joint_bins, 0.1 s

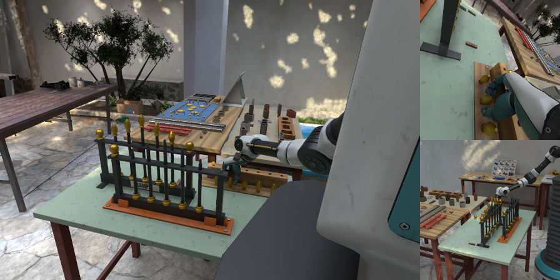R joints 19 34 51 43 -40 -17, 473 -548 42, 0 0 -100, 99 -17 0, 31, tips 15 23 124, 24 68 126, 6 69 125, -10 40 66, -22 39 60. Torso joints 444. Base. Camera 57 250 585, 51 -77 -38, -82 -57 4

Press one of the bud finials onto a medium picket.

128 128 128 128 128 128 59 128 129 128 128 127 128 128 127 128 128 128 128 128 128 128 128 128 128 128
